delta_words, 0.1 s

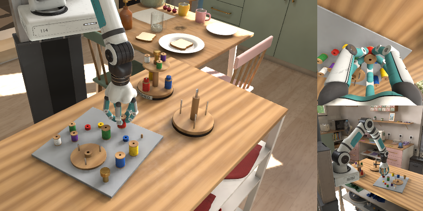R -98 689 863, 0 100 0, 51 0 -86, 26, tips 0 -21 146, 19 -6 146, 13 17 146, -13 18 146, -20 -6 146. Base. Camera 754, 3 59 81, 100 -5 0

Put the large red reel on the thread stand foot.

R right 18 up 29 away 8 ccw 2 close 15t500511494i484505491m491487492r510487492l514505493 B500500500
